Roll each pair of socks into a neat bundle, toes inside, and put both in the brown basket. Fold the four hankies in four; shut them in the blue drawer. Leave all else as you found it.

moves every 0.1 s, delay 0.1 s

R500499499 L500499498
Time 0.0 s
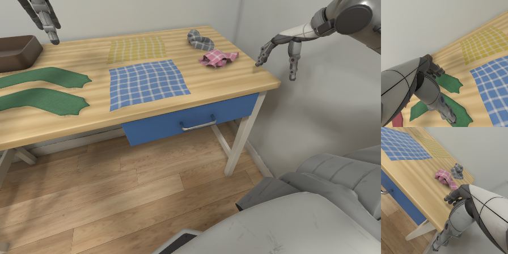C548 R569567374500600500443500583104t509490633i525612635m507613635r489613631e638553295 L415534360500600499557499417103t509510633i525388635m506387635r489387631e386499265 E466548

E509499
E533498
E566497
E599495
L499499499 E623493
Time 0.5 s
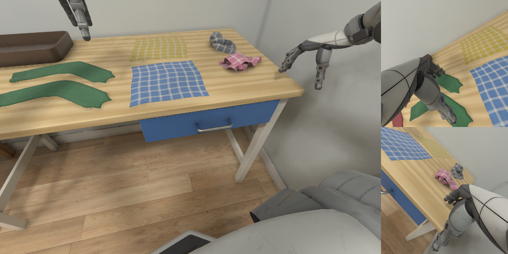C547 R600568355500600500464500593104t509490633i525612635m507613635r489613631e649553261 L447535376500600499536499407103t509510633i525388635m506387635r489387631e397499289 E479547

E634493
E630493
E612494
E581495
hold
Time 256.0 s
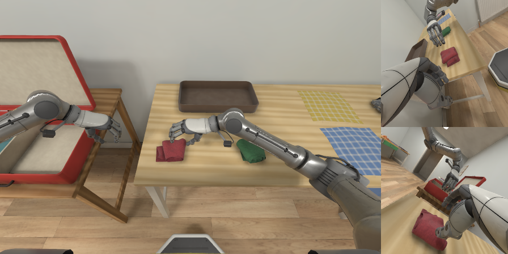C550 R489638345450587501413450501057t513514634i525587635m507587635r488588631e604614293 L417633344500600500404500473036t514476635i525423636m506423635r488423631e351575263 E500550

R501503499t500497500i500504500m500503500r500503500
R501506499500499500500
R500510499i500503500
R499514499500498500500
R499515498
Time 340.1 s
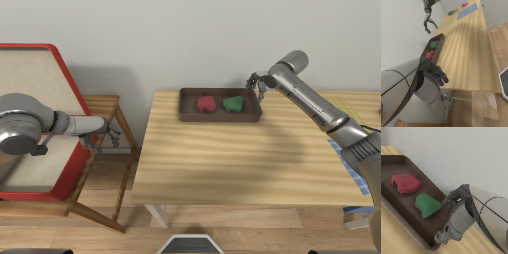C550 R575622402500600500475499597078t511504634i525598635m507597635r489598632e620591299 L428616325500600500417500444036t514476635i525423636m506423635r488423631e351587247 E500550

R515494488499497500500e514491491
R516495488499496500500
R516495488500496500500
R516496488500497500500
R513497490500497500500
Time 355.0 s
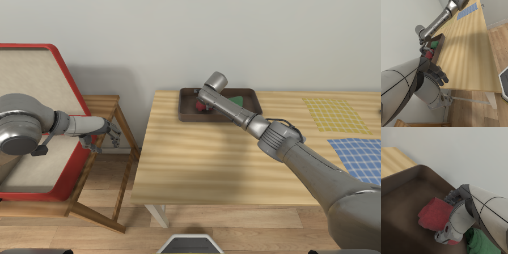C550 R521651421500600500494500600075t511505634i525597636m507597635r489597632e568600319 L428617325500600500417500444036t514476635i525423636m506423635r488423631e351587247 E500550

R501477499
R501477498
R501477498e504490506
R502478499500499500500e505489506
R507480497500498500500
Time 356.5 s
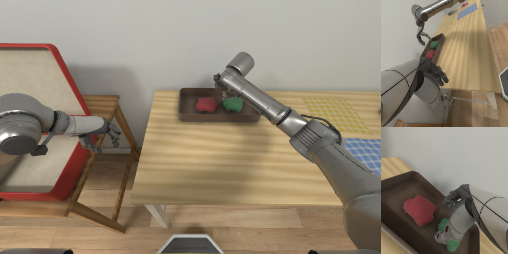C550 R538628411500600500485500599075t511505634i525597636m507597635r489597632e592596315 L428616325500600500417500444036t514476635i525423636m506423635r488423631e351587247 E500550

R519493489499498500500
R519492489499498500500
R519492489500497500500e519495493
R519493488500497500500
R519493488500498501500
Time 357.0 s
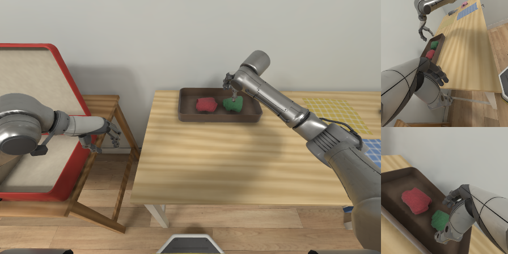C550 R548624406501600500480500598075t511505634i525597636m507597635r489597632e603595310 L428616325500600500417500444036t514476635i525423636m506423635r488423631e351587247 E500550

R519492489500498501500
R519493489499497500500
R518493489499497500500
R519493489500497500500
R519493488500497500500
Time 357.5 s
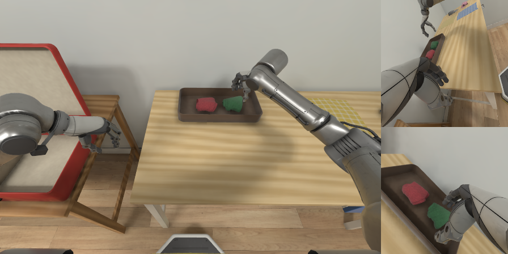C550 R558620400500600500475500597075t511505634i525597636m507597635r489597632e612594304 L428616325500600500417500444036t514476635i525423636m506423635r488423631e351587247 E500550

R519494488500498500500
R519494489500498500500
R519495488499497500500
R519495488499497500500
R519495488500498500500
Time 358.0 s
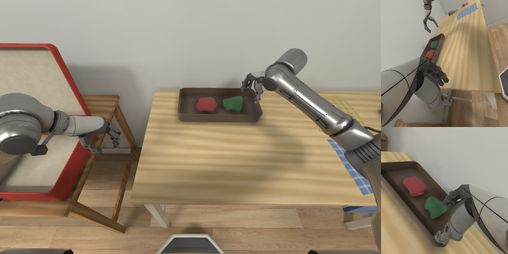C550 R568618394500600500470500595075t511505634i525597636m507597635r489597632e621591298 L428616325500600500417500444036t514476635i525423636m506423635r488423631e351587247 E500550

R519496488500498500500
R518495488500497500500
R515496490
R511498493500499500500
hold
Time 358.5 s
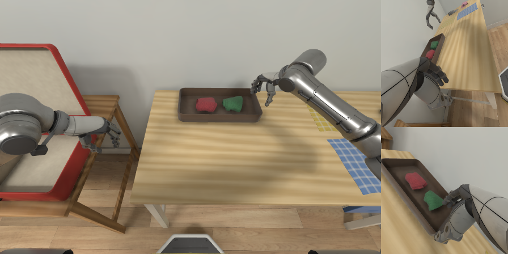C550 R577616389500600500467500594075t511505634i525597636m507597635r489597632e628589292 L428616325500600500417500444036t514476635i525423636m506423635r488423631e351587248 E500550

hold
R500499499
hold
R501499497t500502500i500499500m500498500r500499500 L501499499t500499500i500501500m500501500r500501500
R501500489502501501500t501505500i500496500m500495500r500495500 L504498504501498500500
R501502479505502501500t501509500i500492500m500492500r500492500 L509496510501495499500
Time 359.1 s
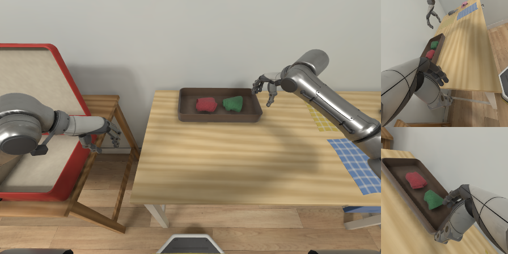C550 R577616388500600500467500594074t511506634i525596636m507596635r489597632e629590289 L428616325500600500417500444035t514475635i525424636m506424635r488423631e351588249 E500550

R502504466509503501500t502510500i500490500m500490500r500490500 L515494516502491499500
R502505456511505502500t502511500i500489500m500489500r500489500 L518494521503489499500
R502505452511505503500t502509500i500489500m500490500r500490500 L520493523503489498500
R501506452512505502500t500502500i500498500m500499500r500495500 L520493524503488498500
R500507452512506502500t500498500i500499500m500499500r500499500 L519494524503488498500
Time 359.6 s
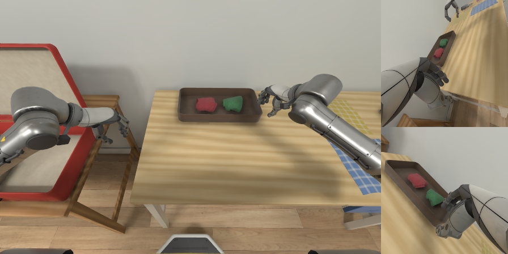C550 R578618369498598519475481595044t514521634i525581636m507581635r489581632e636600264 L437614336503600503428504430034t514475635i525424636m506424635r488423631e358596262 E500550

R500507452511506502500t500500501i500498500m500498500r500499500 L519494524503488498500
R501506452511505502500t500501500i500498500m500499500 L520493524503488498500
R501507453511505502500t500507499i500495499m500498499 L520493524503488498500
R501507452512505502500t500502500i500499500m500499500 L519493523503489499500e528516529
R501507452512506502500t500503500i500498500e472523427 L519494523503489499500e528514528
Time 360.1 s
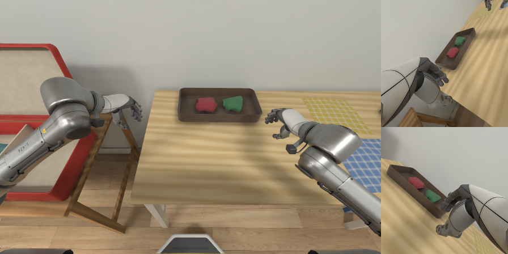C550 R578622344497591540485460590040t514523634i525578635m507580635r489580632e630615228 L448610351505600508446510416034t514475635i525424636m506424635r488423631e371604279 E500550

R501508452512506502500t500507499i499496499m500497500e477508427 L520494524504488498500
R501508453512506502500t500500501i500501500m500499500e477498427 L519494524504488498500
R500508453512505502500t500498500i500502500e460501423 L519493523503488499500
R499508454511505502500m500501500 L519493523503489499500
R500506462509504501500 L515495518503491499500
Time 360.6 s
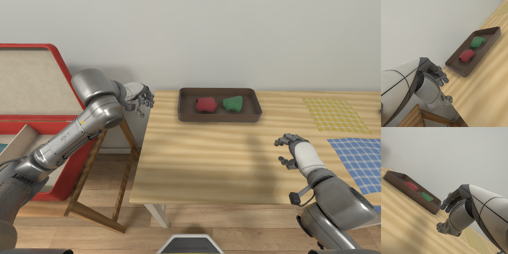C550 R579625320499580560496440580038t514524634i525578635m507578635r489580632e610617186 L458607365505599514466515407034t514475635i525424636m506424635r488423631e386608293 E500550

R500505473507503501500 L510497513502494499500
R500504486 L505499507501497499500
hold
hold
hold
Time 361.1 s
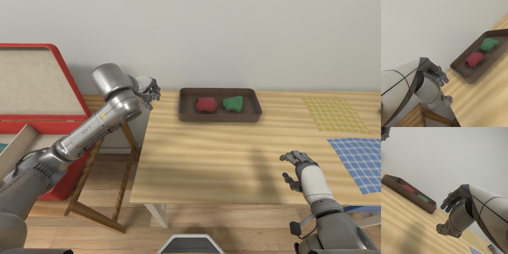C550 R579626311500575567500433575040t514523634i525579635m507579635r489580632e597617175 L463606370505598517474517405034t514475635i525424636m506424635r488423631e391609297 E500550

R500499498
hold
L498499498
hold
L499499499
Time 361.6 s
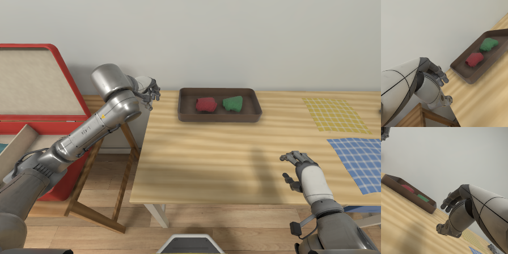C550 R579626311500575567500433575040t514523634i525579635m507579635r489580632e597617174 L462606370505598517474518405034t514475635i525424636m506424635r488423631e391609296 E500550

hold
hold
hold
B499497500
B498491500
B497484500
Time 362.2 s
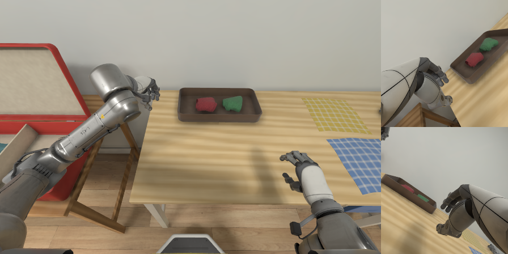C550 R579626311500575566500434575040t514523634i525579635m507579635r489580632e598617174 L462606370505598517474518405034t514475635i525424636m506424635r488423631e392609296 E500550

B496477500
B494470500
B493464500
B492458500
B491452499
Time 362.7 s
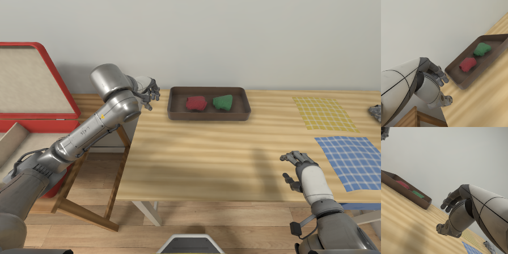C550 R579626311500575566500434575040t514523634i525579635m507579635r489580632e597617174 L462606370505598517473518405034t514475635i525424636m506424635r488423631e391609296 E500550

B490448499
B489443500
B488439500
B488436500
B487434499
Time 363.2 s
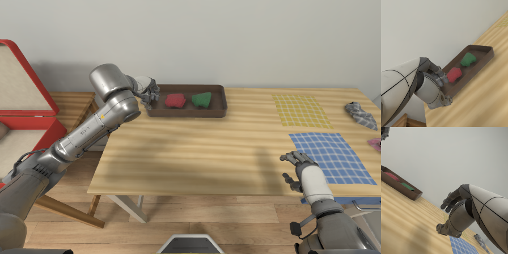C550 R579626311500575567500433575040t514523634i525579635m507579635r489580632e597617174 L462606370505598517473518405034t514475635i525424636m506424635r488423631e391609296 E500550

B487431499
B486430500
B486430500
B486430499
B487430499
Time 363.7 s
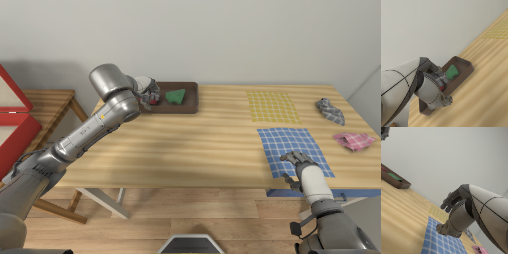C550 R579626311500575567500433575040t514523634i525579635m507579635r489580632e597617174 L462606370505598517473518405034t514475635i525424636m506424635r488423631e390609296 E500550

B487432500
B488435500
B488438500
B488441500
B489445499
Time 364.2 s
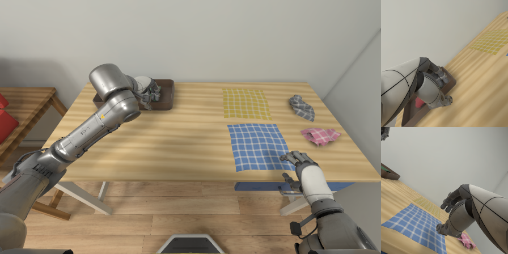C550 R579626311500575566500434575040t514523634i525579635m507579635r489580632e597617174 L462606370505598517473517405034t514475635i525424636m506424635r488423631e390609296 E500550

B491450499
B492455500
B492461500
B493468500
B495474500
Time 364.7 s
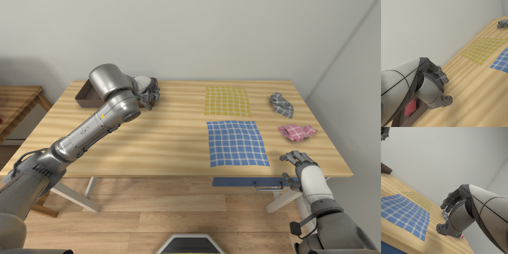C550 R579626311500575566500434575040t514523634i525579635m507579635r489580632e596617174 L462606370505598517473517405034t514475635i525424636m506424635r488423631e389609296 E500550

B497480500
B498487500
hold
hold
hold
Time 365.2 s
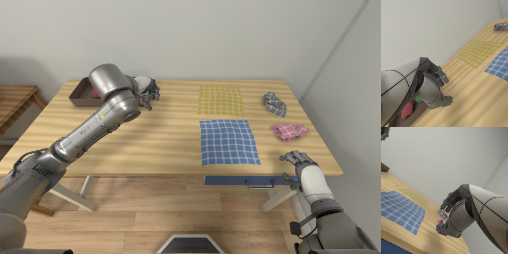C550 R579626311500575566500434575040t514523634i525579635m507579635r489580632e596617175 L462606370505598517474518405034t514475635i525424636m506424635r488423631e390609296 E500550

hold
hold
E499500
E486503
E462510
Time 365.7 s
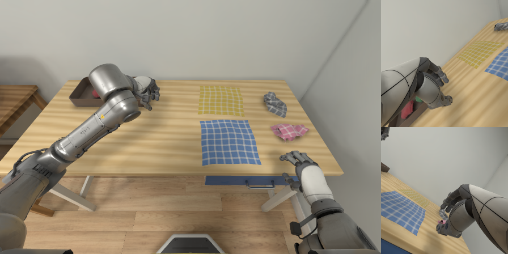C550 R578626312499575566499434575040t514523634i525579635m507579635r489580632e597617176 L460606369505598517475518405034t514475635i525424636m506424635r488423631e389609295 E499550

E438517
E431519
E446515
hold
hold
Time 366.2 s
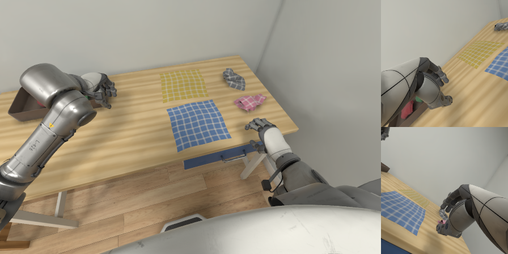C554 R551625332480575564478434571040t514523634i525579635m507579635r489580632e609616207 L422605354500598518503518402034t514475635i525424636m506424635r488423631e376607262 E483555

hold
hold
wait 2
R502505493502500501500r500499500
R504512487504500501500t500502500r500498500
R505519482506500502500t500506500i500497500m500498500
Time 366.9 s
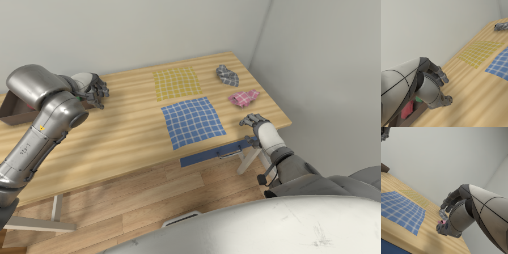C555 R550626331479573565477432570040t514523634i525579635m507579635r489579632e603615202 L420605352499598517504517402034t514475635i525424636m506424635r488423631e375607260 E482555

R506525478507500503500t500500501i500501500m500500501
R506530478508500503500t500504500i500497500m500498500r500499500
R506532480508500503500t500499500i500499500
R505534485508500503500
R503536490508500503500
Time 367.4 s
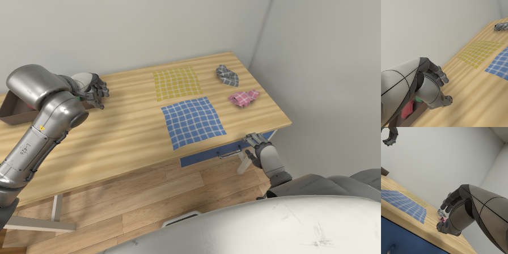C555 R554641321476562574481422559034t515526634i525576635m506577635r489577632e571617186 L420605353499598518504518402034t514475635i525424636m506424635r488423631e376607261 E482555

R501536495507500502500t500499500e477511508
R501536498505500502500e494510511
R501536500504500502500e501511513
R501537499504500501500e503511514
R500536499503499501500e505512515
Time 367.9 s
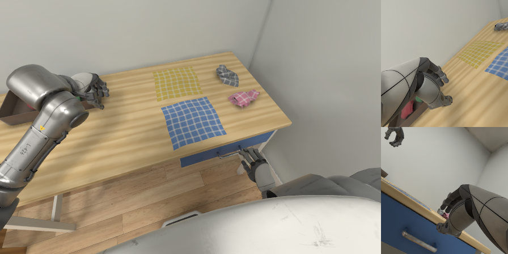C555 R554661320474551582484414549035t514525634i525576635m506577635r489577632e565623191 L420605353499598518504518402034t514475635i525424636m506424635r488423631e376607261 E482555

R500535499503500501500e502512516
R501528500502500501500e499511514
R501520500501500500500e498508511
R500511499
R500503499500500500500
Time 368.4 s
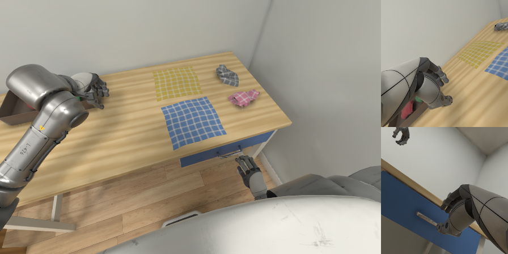C555 R554676320473547584485412545035t514525634i525576635m506577635r489577632e565628198 L420604352499598518504518402034t514475635i525424636m506424635r488423631e376607261 E482555

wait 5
R500500499
hold
hold
hold
R499501503t500501500r500498500
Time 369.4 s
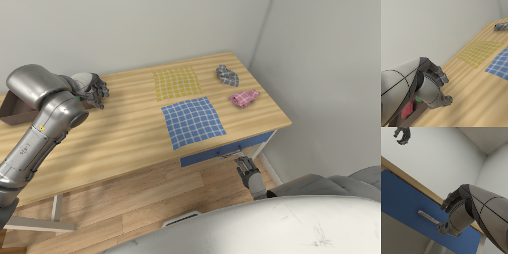C555 R554676320473547584485412545035t514525634i525576635m506577635r489577632e565628198 L420604353499598518504518402034t514475635i525424636m506424635r488423631e376607261 E482555

R497502507t500506499i500497500m500498500
R496503510t500501500i500499500m500499500
R495504513t500503500i500499500m500499500
R495506514t500498500
R496506514t500499500
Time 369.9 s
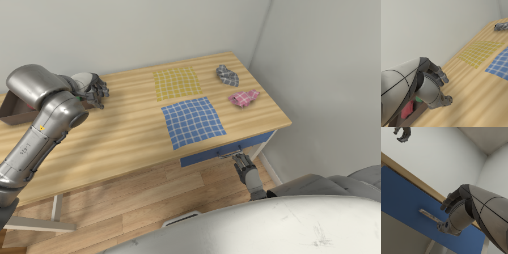C555 R551679326473547584486412545031t515528634i525575635m506575635r489575632e564631203 L420604353499598518504518402034t514475635i525424636m506424635r488423631e376607261 E482555

R496506514
R496507514
R496508513
R496507513
R497505511
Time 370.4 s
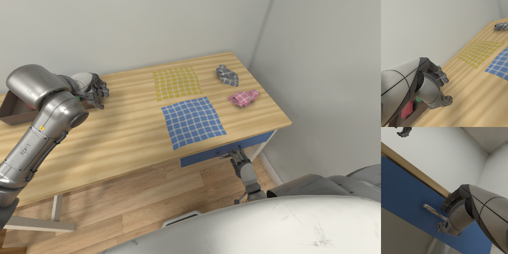C555 R549683334473547584485412545032t515527634i525575635m506575635r489575632e563635211 L421604352499598518504518402034t514475635i525424636m506424635r488423631e376607261 E482555

R498504507
R499502503
hold
hold
Rt500501500i500499500m500498500r500498500
Rt501504500i500495500m500495500r500494500
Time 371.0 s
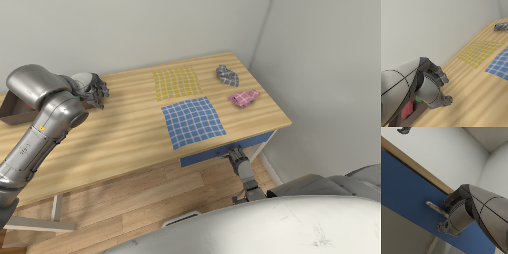C555 R548684336473547584485412545032t515527634i525575635m506575635r489575632e563636213 L421604352499598518504518402034t514475635i525424636m506424635r488423631e376607261 E482555

hold
Rt501504500i500495500m500495500r500494500
Rt500503500i500495500m500495500r500494500
Rt500503500i500495500m500495500r500494500
Rt500503500i500495500m500495500r500494500
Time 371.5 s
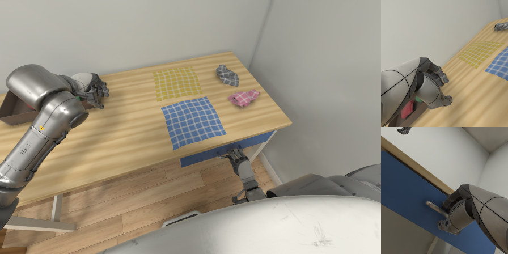C555 R548684336473547584485412545018t516532634i525567635m506567635r489565632e563636213 L421604352499598518504518402034t514475635i525424636m506424635r488423631e376607261 E482555

Rt500503500i500495500m500495500r500494500
Rt501503500i500495500m500495500r500500499
Rt501504500i500495500m500495500
Ri500495500m500495500
Rt501504501i500499500m500495500
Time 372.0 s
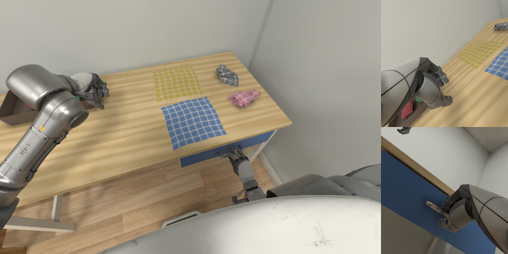C555 R548684336473547584485412545007t516537634i525561636m506560636r489565631e563636213 L421604352499598518504518402034t514475635i525424636m506424635r488423631e376607260 E482555

Rt501504500m500499499
Rt501504500m500500499
Rt501505500
hold
Rt501504500
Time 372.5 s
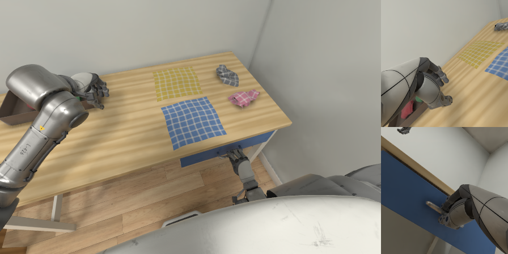C555 R548684336473547584485412545001t517543635i525562636m507559636r489565631e563636213 L421604352499598518504518402034t514475635i525424636m506424635r488423631e376607260 E482555

Rt501508497i499492498m500497499
Rt502520491i497485494m499493497r500497499
Rt504530484i496479491m499489495r500495498
Rt503530484i496480491
Rt503529485i497480491r500496499
Rt503528485i497480491
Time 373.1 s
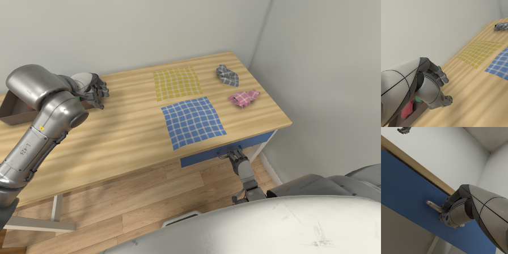C555 R548684336473547584485412545000t518548633i522559635m506556634r489563630e563636213 L421605352499598517504517402034t514475635i525424636m506424635r488423631e376607260 E482555

Rt502527486
Rt502528486i501480491r500497499
Rt502527486i495482492r500497499
Rt502528485
Rt502528485
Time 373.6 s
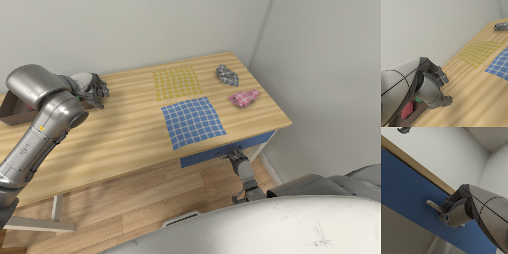C555 R548684336473547584486412545000t518548633i525557635m506554634r489561630e563636213 L421604352499598518504518402034t514475635i525424636m506424635r488423631e375607260 E482555

Rt502528485i496481491
Rt501527486
Rt501527486r500497499
Rt503528485m500494497r500498499
R501497496t503529485
R501497493t503529485
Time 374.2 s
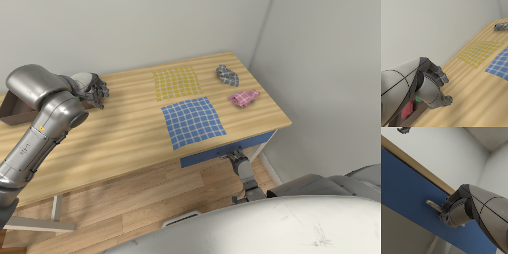C555 R548684336473547584486412545000t518548633i527557635m506554634r489560630e563636212 L421604352499598518504518402034t514475635i525424636m506424635r488423631e375607260 E482555

R502497491t503529485
R503497489t503529485
R503497488t503529485
R503497488t503529485
R503497488t503529485
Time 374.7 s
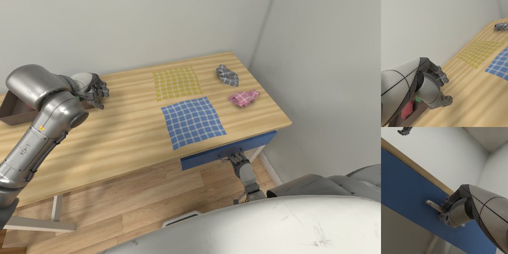C555 R550685332473547584486412545000t518548633i527557635m506554634r489561630e563635209 L421604352499598518504518402034t514475635i525424636m506424635r488423631e375607260 E482555

R503497488t503529485
R503497488t503529485
R503497488t503529485
R503497488t503529485
R503497488t503529485
